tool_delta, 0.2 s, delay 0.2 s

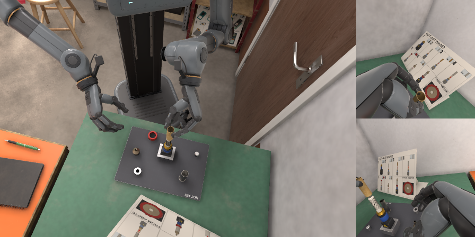R -120 697 322, 77 61 -16, -20 0 -98, 45, tips 17 16 124, 26 78 125, 6 77 125, -15 78 121. L 45 619 256, -61 58 -53, -74 -18 65, 6, tips 16 -31 123, 25 -61 125, 6 -45 63, -14 -43 57. Camera 864, 9 90 43, 100 -10 0

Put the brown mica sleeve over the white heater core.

R500500500t500500500i500500500r500500500 L493498505498499497494t505485496i499515495m500500500r500500500
